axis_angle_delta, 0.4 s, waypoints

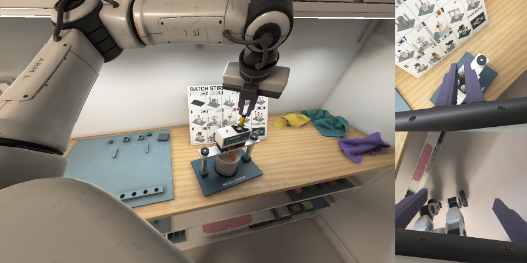R 360 -280 1129, 0 0 -100, -43 -90 0, 128. L 536 118 1135, 50 8 -86, 14 -99 -1, 13. Base. Head 33 40. Camera 141 46 1359, 64 42 -64, 54 -84 0

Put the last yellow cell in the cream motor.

left position: 0.0 0.0 -0.6; gripper: 0.0
base: 0.0 0.0 0.0
